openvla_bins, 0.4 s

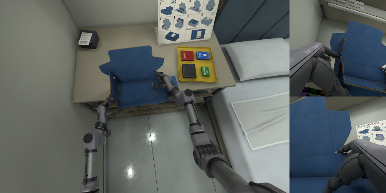R 64 -108 829, -82 -16 55, 4 -98 -21, 66, tips 17 -6 124, 26 107 124, 5 44 74, -11 40 66, -27 37 60. L -173 37 745, 62 -50 60, 47 85 22, 70, tips 16 11 123, 26 -104 125, 5 -44 74, -11 -40 66, -27 -37 60. Base. Head -9 69. Camera 1576, 0 -36 -93

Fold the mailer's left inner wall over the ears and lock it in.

128 128 128 128 128 128 200 128 128 128 128 128 128 128 128 128 128 128 128 128 128 128 129 125 127 130 126 127 131 128 118 128 127 138 128 128 128 128 128 128 128 128 128 128 128 128 128 128 128
